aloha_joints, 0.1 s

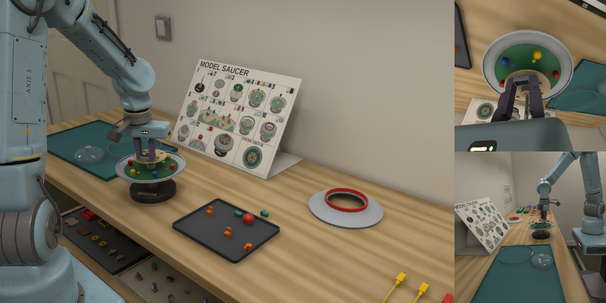R joints -43 14 -26 124 -4 50 -32, 415 134 124, 1 0 -100, -51 86 -1, 23. Torso joints 430. Base. Camera -133 -666 552, 67 62 -41, 68 -74 0
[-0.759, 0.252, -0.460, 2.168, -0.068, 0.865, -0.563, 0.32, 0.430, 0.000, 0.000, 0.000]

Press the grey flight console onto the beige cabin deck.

[-0.758, 0.253, -0.459, 2.167, -0.067, 0.867, -0.564, 0.52, 0.430, 0.000, 0.000, 0.000]
